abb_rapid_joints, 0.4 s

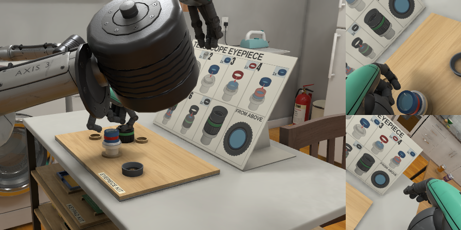R joints 118 45 -71 101 -101 99 -126, 516 -146 313, 0 0 -100, 100 0 0, 96, tips 15 -12 123, 21 106 124, 4 106 125, -13 107 122, -28 104 102. L joints 90 48 -79 119 60 -79 56, 490 85 69, -7 3 -100, -96 26 8, 30, tips 16 -15 108, 16 -77 108, 6 -43 68, -10 -40 60, -22 -41 55. Torso joints 223. Camera 44 -739 398, 59 76 -29, 80 -60 3
T_ROB_R: MoveAbsJ [117.7,44.5,-71.0,101.1,-101.2,98.5,-126.4], vmax, fine, tool0;
T_ROB_R: g_MoveTo 96.0;
T_ROB_R: Set_thumb [14.9,-12.0,123.1];
T_ROB_R: Set_index [21.1,105.6,124.2];
T_ROB_R: Set_middle [3.9,106.3,125.3];
T_ROB_R: Set_ring [-12.6,106.7,121.6];
T_ROB_R: Set_little [-28.2,104.3,102.2];
T_ROB_L: MoveAbsJ [89.7,47.7,-78.6,118.6,60.1,-78.6,55.8], vmax, fine, tool0;
T_ROB_L: g_MoveTo 29.7;
T_ROB_L: Set_thumb [16.4,-15.4,107.6];
T_ROB_L: Set_index [16.0,-77.3,107.7];
T_ROB_L: Set_middle [6.2,-42.9,68.1];
T_ROB_L: Set_ring [-10.3,-40.3,60.2];
T_ROB_L: Set_little [-21.7,-40.7,54.5];
Set_torso [223.4];

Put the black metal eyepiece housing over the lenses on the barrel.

T_ROB_R: MoveAbsJ [117.7,44.5,-71.0,101.0,-101.3,98.5,-126.4], vmax, fine, tool0;
T_ROB_L: MoveAbsJ [91.0,48.7,-76.5,114.9,60.6,-79.6,55.4], vmax, fine, tool0;
T_ROB_L: g_MoveTo 30.2;
T_ROB_L: Set_thumb [15.6,-15.9,106.9];
T_ROB_L: Set_index [16.0,-78.0,107.7];
T_ROB_L: Set_middle [6.2,-43.5,73.7];
T_ROB_L: Set_ring [-10.3,-40.4,63.2];
T_ROB_L: Set_little [-21.0,-39.4,58.4];
